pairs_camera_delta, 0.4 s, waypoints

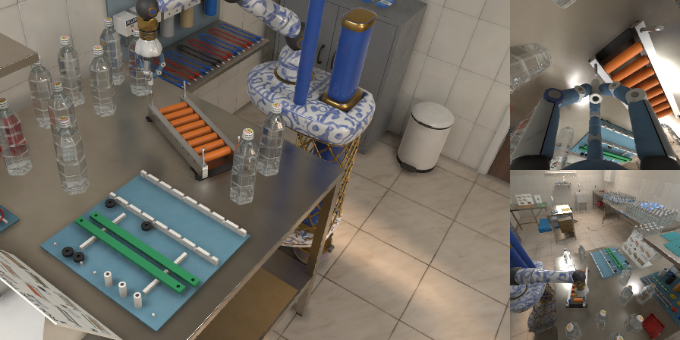R -369 -332 1859, -10 75 65, 83 42 -36, 12, tips 0 -14 145, 13 8 145, -12 7 145. Base. Camera 1200, 9 -75 -66

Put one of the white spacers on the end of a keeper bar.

position x=-1 y=+5 z=+7 rotation rx=+0.8 ry=+0.2 rz=+0.4 grip=-12 thumb thumb_x=+2 thumb_y=+13 thumb_z=-7 index index_x=-19 index_y=-13 index_z=-13 middle middle_x=+13 middle_y=-5 middle_z=-7
